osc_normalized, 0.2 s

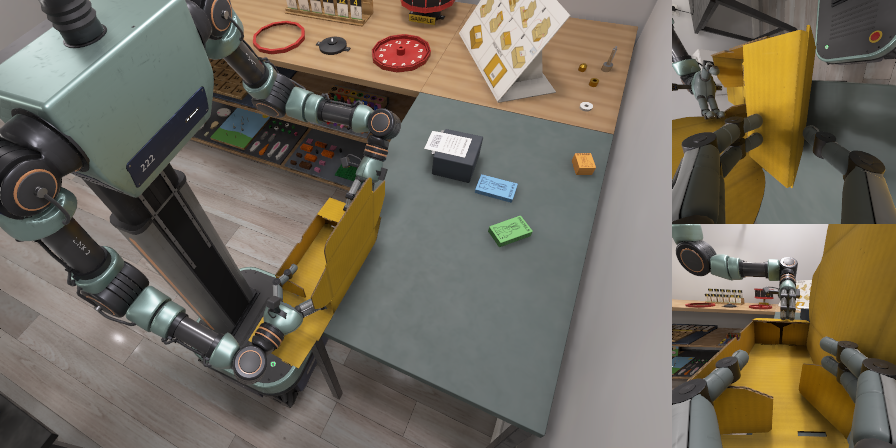R 368 -23 901, 7 100 -4, 99 -7 10, 80, tips 0 -48 145, 12 47 147, -12 50 146. L 393 196 886, -5 -74 -67, 5 67 -74, 44, tips 0 30 145, 12 -31 146, -12 -31 146. Base. Camera 718 -388 1764, -33 49 -81, 90 42 -11

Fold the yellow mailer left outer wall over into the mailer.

[0.000, 0.000, 0.000, 0.000, 0.000, 0.000, -0.26, 0.000, 0.000, 0.000, 0.000, 0.000, 0.000, 0.000, 0.000, 0.000, -0.001, -0.001, -0.061, 0.000, 0.000, 0.000, 0.59, 0.000, -0.042, -0.010, 0.000, 0.038, -0.006, 0.000, 0.033, -0.007, 0.000, 0.000, 0.000]
